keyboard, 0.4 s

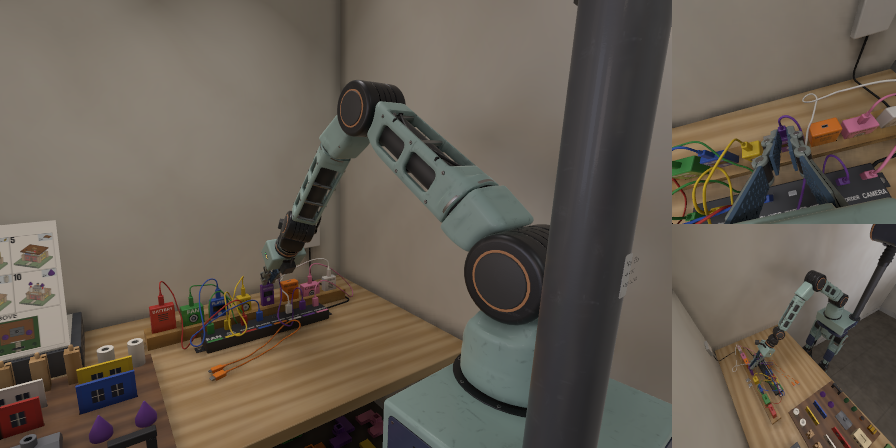R -196 396 1056, -38 69 62, 85 -1 53, 12. Camera 518, 0 22 98, 100 0 0

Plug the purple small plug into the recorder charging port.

> a2 r15 w3 z16
